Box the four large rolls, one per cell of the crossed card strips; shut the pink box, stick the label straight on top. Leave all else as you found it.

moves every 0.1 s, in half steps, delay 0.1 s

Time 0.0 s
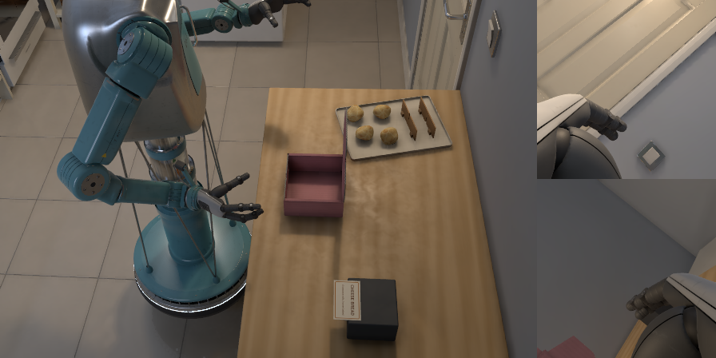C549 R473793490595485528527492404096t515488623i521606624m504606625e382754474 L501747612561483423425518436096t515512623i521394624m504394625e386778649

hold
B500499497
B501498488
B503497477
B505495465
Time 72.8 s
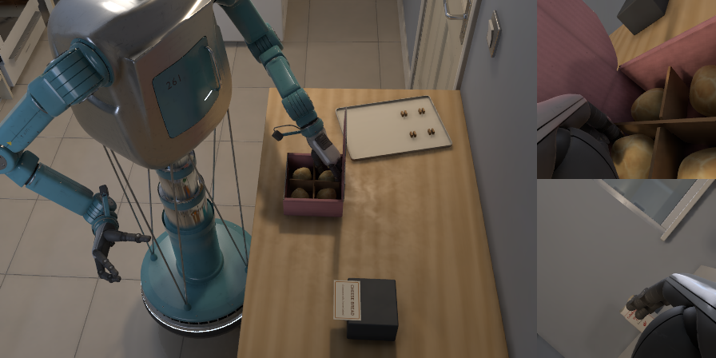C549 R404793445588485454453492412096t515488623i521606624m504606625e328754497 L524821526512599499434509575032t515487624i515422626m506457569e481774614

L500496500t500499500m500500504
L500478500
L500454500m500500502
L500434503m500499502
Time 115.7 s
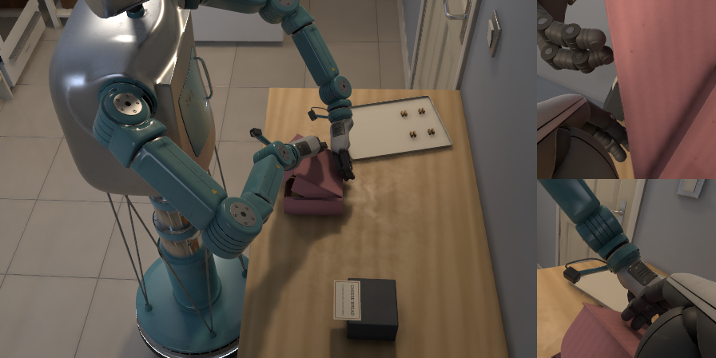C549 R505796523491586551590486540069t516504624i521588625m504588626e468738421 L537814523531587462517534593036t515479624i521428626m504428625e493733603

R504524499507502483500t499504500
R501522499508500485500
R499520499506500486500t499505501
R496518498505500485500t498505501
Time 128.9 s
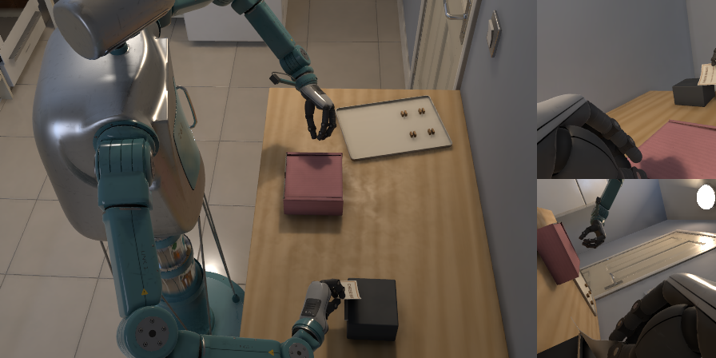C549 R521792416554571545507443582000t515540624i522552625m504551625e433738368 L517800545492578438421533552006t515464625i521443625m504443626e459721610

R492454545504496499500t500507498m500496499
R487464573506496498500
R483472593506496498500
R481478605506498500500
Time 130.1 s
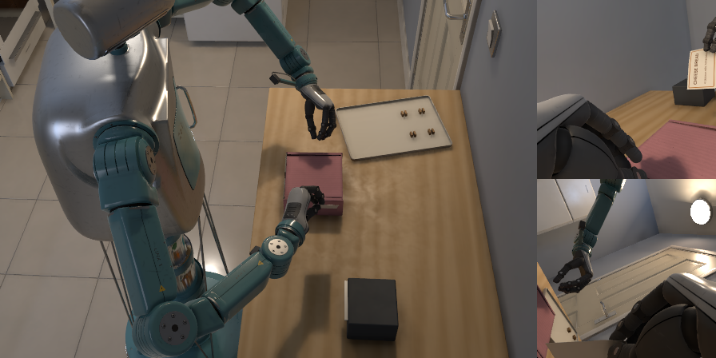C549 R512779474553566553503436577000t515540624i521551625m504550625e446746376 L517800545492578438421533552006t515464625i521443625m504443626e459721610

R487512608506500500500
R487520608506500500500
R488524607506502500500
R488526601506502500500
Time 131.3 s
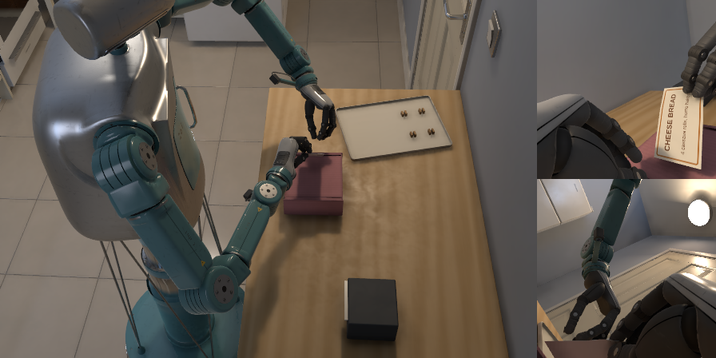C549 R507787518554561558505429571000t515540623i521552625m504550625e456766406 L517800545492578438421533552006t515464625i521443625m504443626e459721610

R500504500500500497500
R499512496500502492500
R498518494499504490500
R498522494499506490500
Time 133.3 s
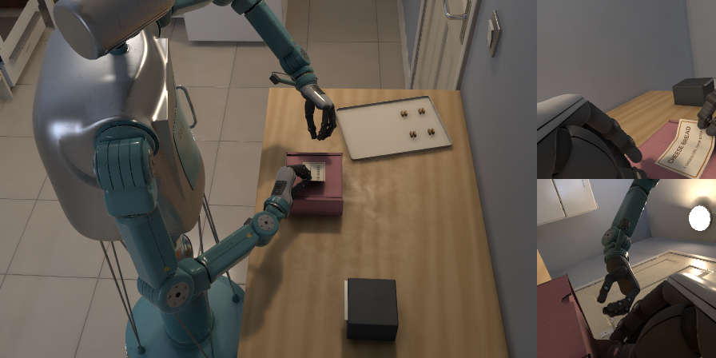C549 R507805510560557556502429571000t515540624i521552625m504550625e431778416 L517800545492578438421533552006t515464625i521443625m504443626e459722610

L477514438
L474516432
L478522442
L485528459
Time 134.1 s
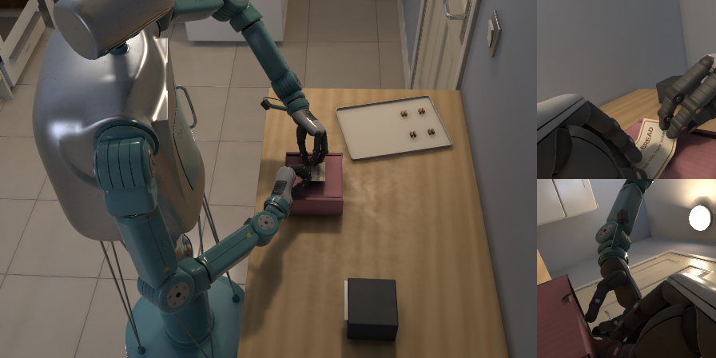C549 R507805510560557556502429571000t515540624i521552625m504550625e431777415 L511807528492578438421533552006t516463624i521443625m504443626e459731606

hold
Rt500506498i500497499m500497498
Rt500502500i500499500m500499500 Lt498501500
Rt500499500i500501500m500501500 Lm500500499
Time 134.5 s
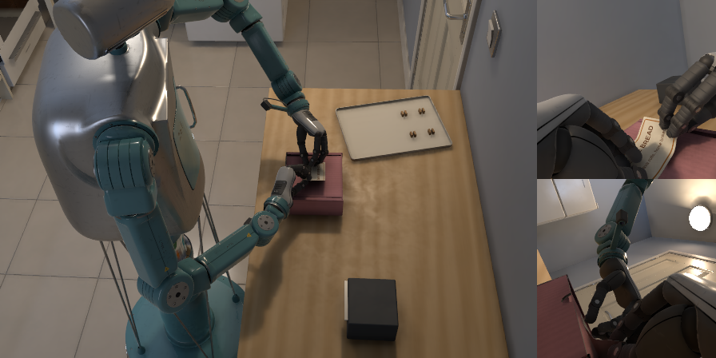C549 R507805510560557556502429571000t515540624i521552625m504550625e431778416 L511807528492578438421533552005t516463624i521443625m504442626e458731606

Rt500498500i500501500m500502500 Lt498502500
Rt500498500i500502500m500502500
Rt500497500i500503500m500503500 L500504500
Rt500494500i500506500m500507500 Lt497503500
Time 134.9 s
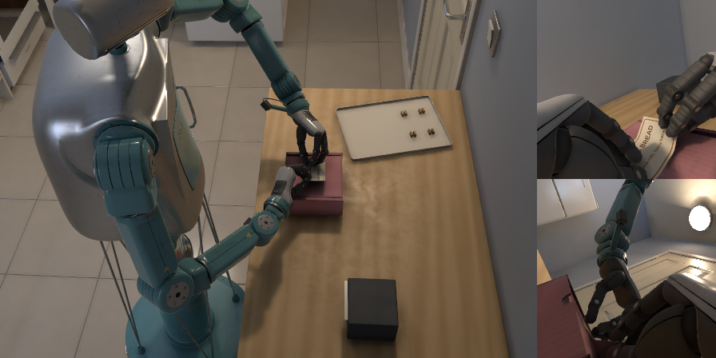C549 R507805510560557556502429571000t515538624i521554625m504552625e431778415 L511808528492578438421533552005t516463624i521443625m504442625e458731606

Rt500486500i500512500m500515500
Rt500483500i500512501m500515500 Lt497503501m500501501
Rt500484499 Lt499499500i500502499m500500501
Rt499488499 Lt500493498i499505498m500501499
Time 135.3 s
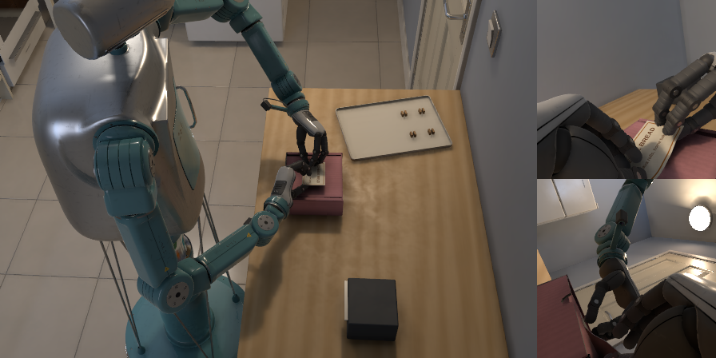C549 R507805510560557556502429571022t516527624i521564625m504564625e431778416 L511808528492578438421533552005t516463624i521443625m504442625e459731606

Lt500488496i499508497m500503498
R499502493 Lt501491497i499506498
R500498479t499493501 Lt499506502i501496502m500500501
R499490463
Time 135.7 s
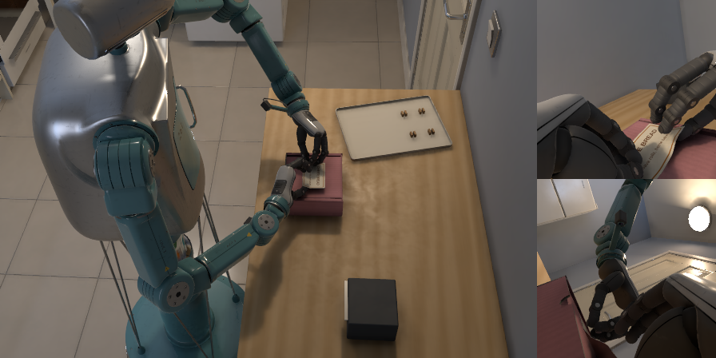C549 R507804510560557556501429570031t516522623i521568626m504569625e431778416 L511808528492578438422533552000t515457622i521447624m504444624e459731606

R500482449497496503500t499495502i500501500 Lt500506502m500498502
R503480444494492505500t498498501 Lt500503501i500499500
R509504438490494509500t498500501
R510534443488498511500t499503501 Lt499503501
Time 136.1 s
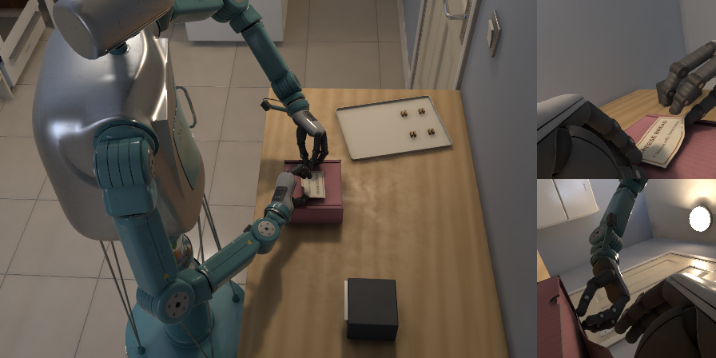C549 R507801501557559556501431572037t515516624i521568626m504569625e433773405 L511808528492578438422533552004t516462624i521443626m504442625e458731606

R508546464491500508500t500504501
R505546482494502505500t500497501 Lm499500500
R505542493t500488502 Lt499504501m499500500
R506540498t502481504
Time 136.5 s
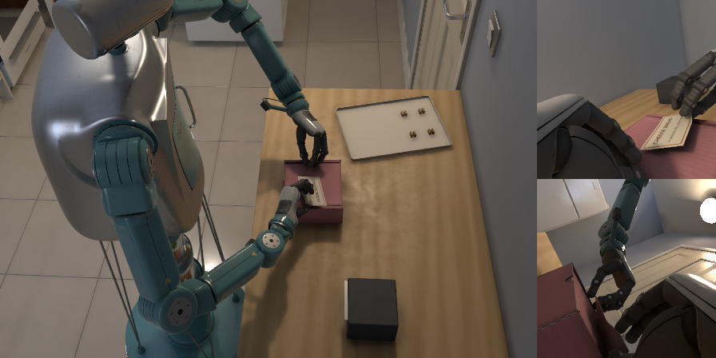C549 R508807493553565554504435576016t513537622i521569626m504569625e435771400 L511807528492578438422533552005t515462624i521443625m504442626e459731606

R507534502t503474506
Rt505468507 Lm500501500
Rt507464507
Rt508460506 Lt499504500
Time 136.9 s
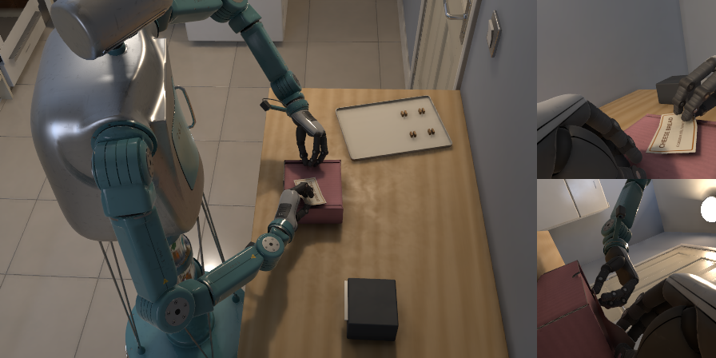C549 R507809492554565553504435576011t511543619i521569626m504569625e434771401 L510807527492578438422533552005t515463624i521443625m503442626e459731606

Rt510458506 Lm501501499
R507524502t511456505 Lt499504500
R504512499t513455504 Lt499504501
R501500499t513454503
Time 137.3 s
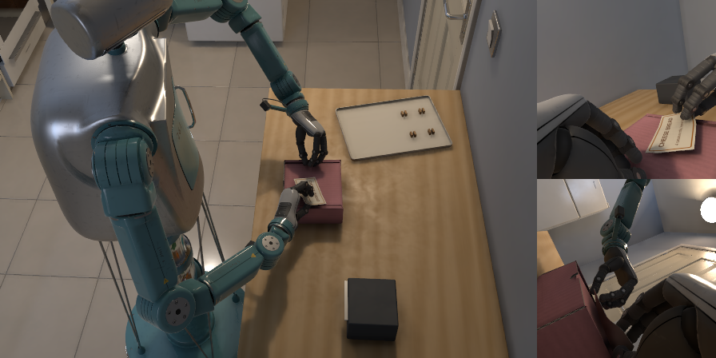C549 R508807493554565553504435576015t512538620i521569626m504569625e435770400 L510808528492578438422533552005t516463624i521443625m504443625e458732606

R499492496t513455502 Lt499500500i500502500m500501500
R493496493t512458500 Lt499494498i500505498m500502499
R496506493t511463498 Lt500489496i499507497m500504498
Lt500491497m500503499
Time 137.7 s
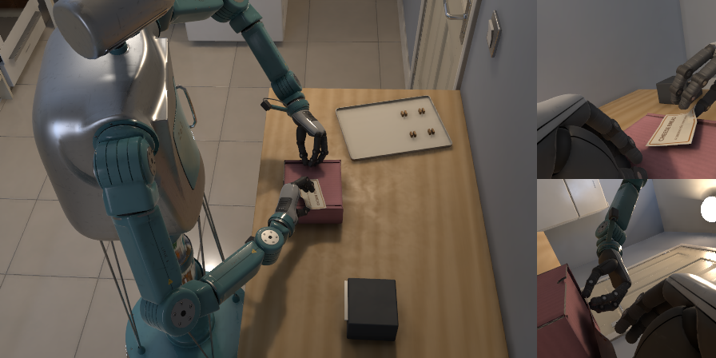C549 R507805492553566552504436577046t522508626i521569626m504569625e437768397 L511808528492578438421533552004t516463624i521445625m504443625e459731606

Rt501500499 Lt499505502i500495502m500499501
Rt498509502 Lm499498502
Rt496515502
Rt496519502 Lm499498501
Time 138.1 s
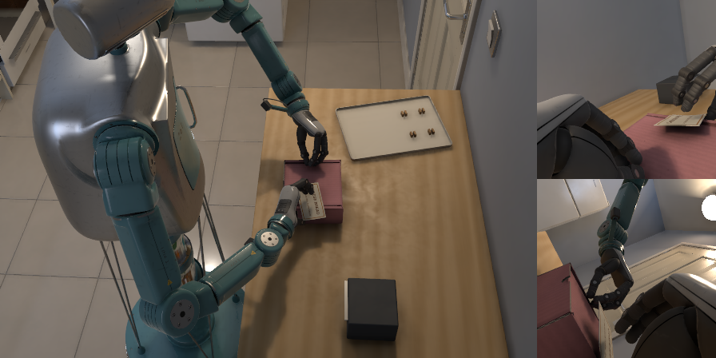C549 R507805492553566553505436576057t526496624i521569626m504569625e437769397 L511808528492578438422533552003t515462624i521443625m504444625e458731606

Rt498519500 Lm500497501
Rt496518499
Rt495515499 Lt500503501
Rt493512499
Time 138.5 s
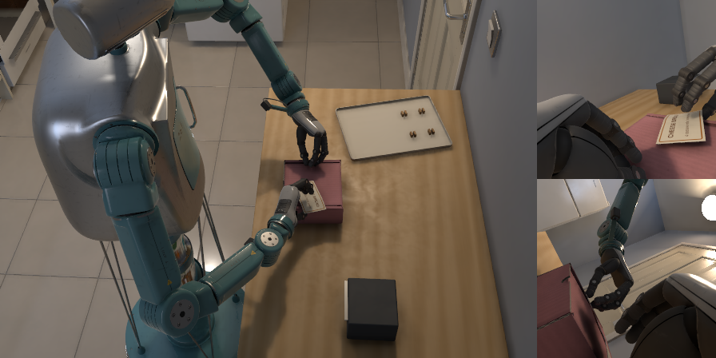C549 R507805492553566553505436576038t523516624i521569626m504569625e437769397 L511808528492578438421533552004t515462624i521443626m504443625e458731606

Rt493508499 Lm500498501
Rt494505499 Lt500504501
hold
Rt498500500
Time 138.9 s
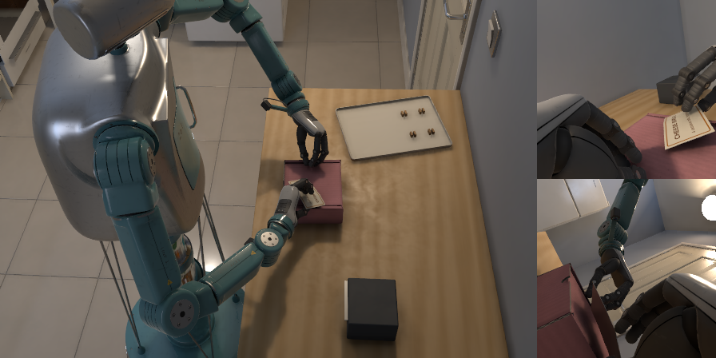C549 R507805492553566553505436576026t514527623i521569626m504569625e437769397 L511808528492578438421533552005t516462624i521443626m504442625e458731606

Lt499505501
Rt501498501
Rt501497501 Lm500499501
Rt502497501
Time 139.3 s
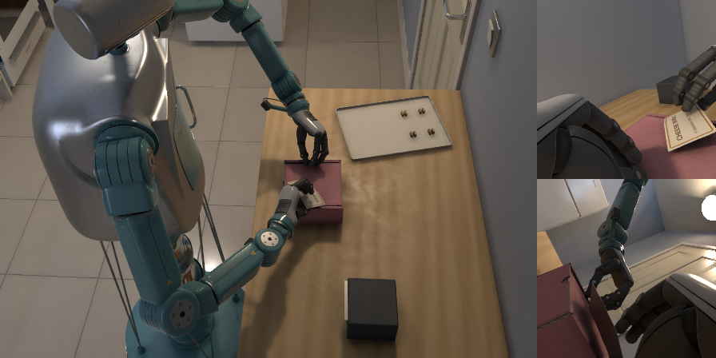C549 R507805492553566553505436576026t513527623i521569626m504569625e437769397 L511807528492578438421533552006t516463624i521442626m504442625e458731606

Rt501497501 Lt498505501
Rt501497501
Rt501498500 Lm499500500
Lt498505501
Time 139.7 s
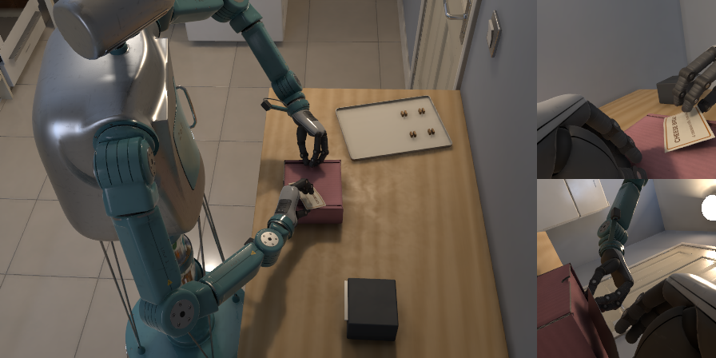C549 R507805492553566553505436576030t514524625i521569626m504569625e437769397 L511807528492578438421533552006t516463624i521442626m504442626e459731606

hold
R500500500500496500500t501500500 L500494503m500501500
R500498497503488500500 L501476507
R502498496503480500500 L507464520500498500500t499503501
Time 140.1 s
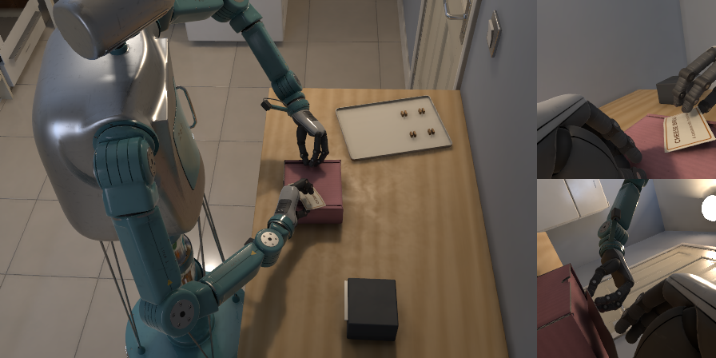C549 R507805492553566553504436576031t515523624i521569626m504569625e437769397 L511807528492578438421533552008t515465624i521442626m503442626e459731606

R502498496504474502500e521498505 L517468541t500498500
R502498496504472502500 L521480548500498500500t501496500
R502498496504472502500 L519486542500498500500t501496499
R500498494504472502500 L510492526500498500500
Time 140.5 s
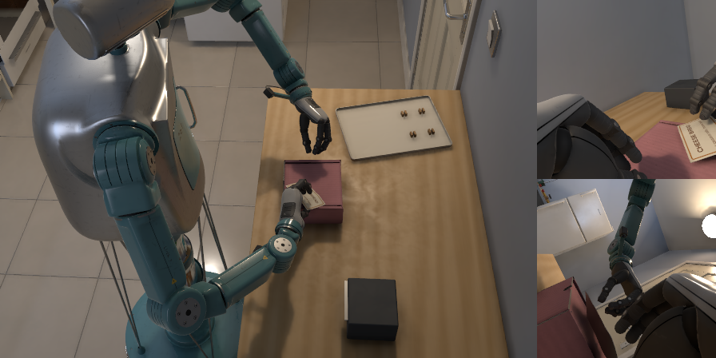C549 R507804492541565565489433574031t516523624i521569626m504569625e443768398 L514801536493578438421533551008t514465625i521442626m504443626e458724610

R499498496504472502500 L505496512
R499498496504472502500
R502498496506472500500
R503498497504476502500t499501500
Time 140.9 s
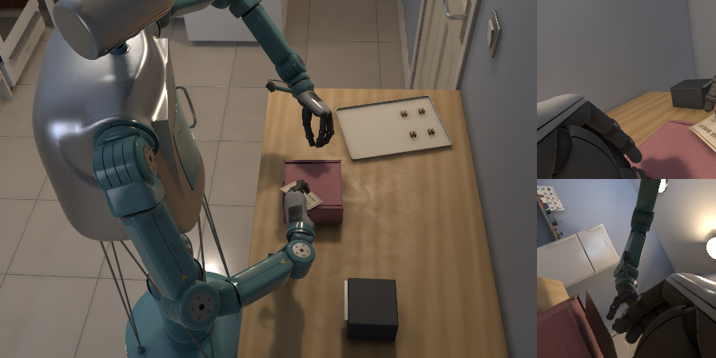C549 R506804491528563573477431569031t516523624i521569626m504569625e448767400 L515800538493578438420533551006t515463624i521442626m504443626e458723610

R501500499503482500500
R500500497500488500500
R500500500500494500500
R500500500
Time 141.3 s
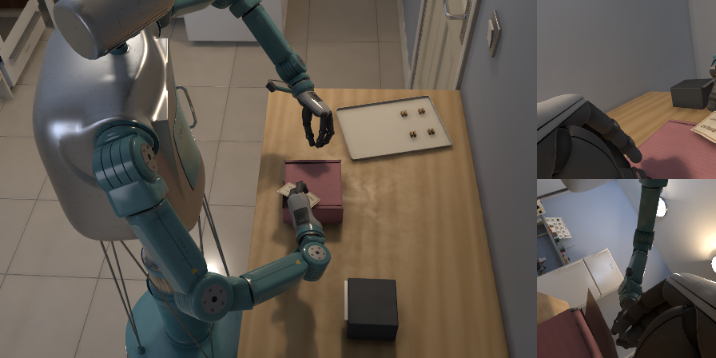C549 R506804491517561577468429563030t515524624i521569626m504569625e454766403 L515800538493578438420533551006t515463624i521442626m504443626e458723610

hold
hold
Rt500499500
Re490510509
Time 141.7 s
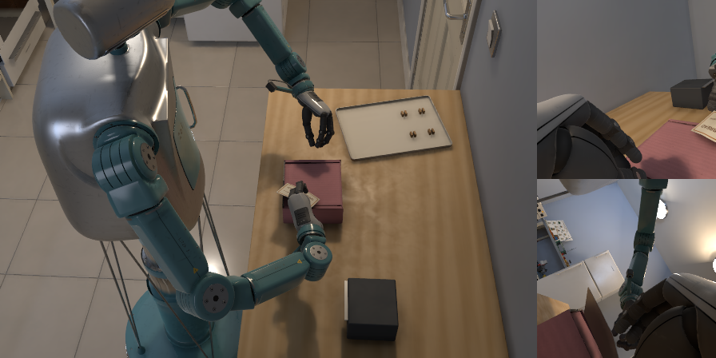C549 R506804491517561577467429563030t515524624i521569626m504569625e454766403 L515800538493578438420533551006t515463624i521442626m504443626e458723610

Re485516516
R499492501500502500500
R500472503500504497500t501500500
R500468506498510494500
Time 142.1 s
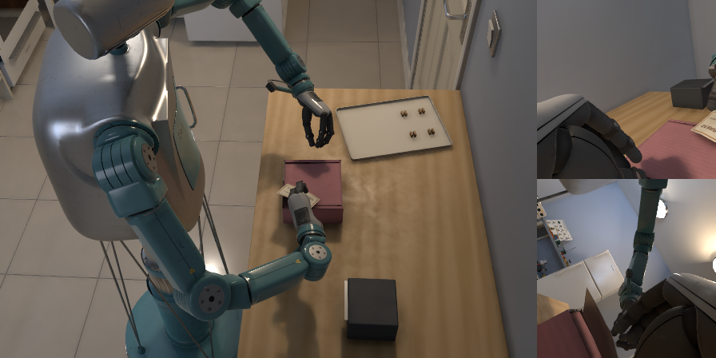C549 R506802491517561577468429563030t515523624i521569626m504569625e451767403 L515800538493578438420533551006t515463624i521442626m504443626e458723610

R497480511496518490500
R495496515497524487500
R495500518495526486500
R496502517495528486500
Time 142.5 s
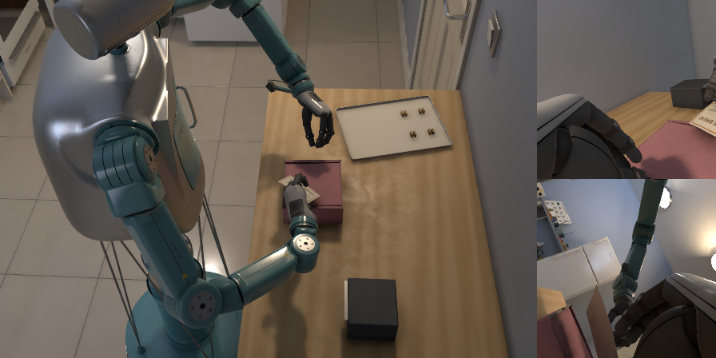C549 R506799493532561572472434569030t515523624i521569626m504569625e445768400 L515800538493578438420533551006t515463624i521442626m504443626e458723610

R496502517497528484500t500501500
R496502517497526484500
R495500518494526484500
R495500518494526484500
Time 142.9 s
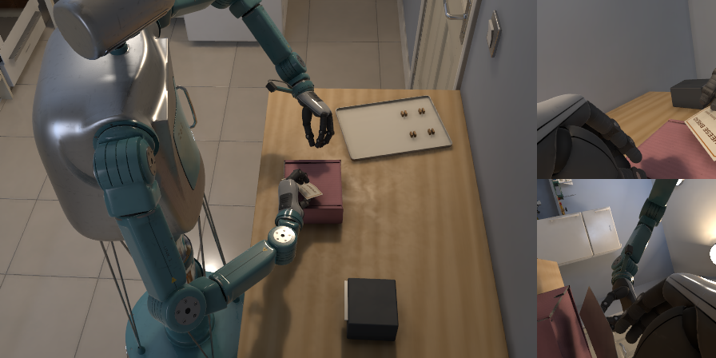C549 R506799496552559562479439576030t516524624i521569626m504569625e437770400 L515800538493578438420533551006t515463624i521442626m504443626e458723610

R496502520495526486500t499500500
R496502520495528486500
R498502518495528486500
R498502518495526486500
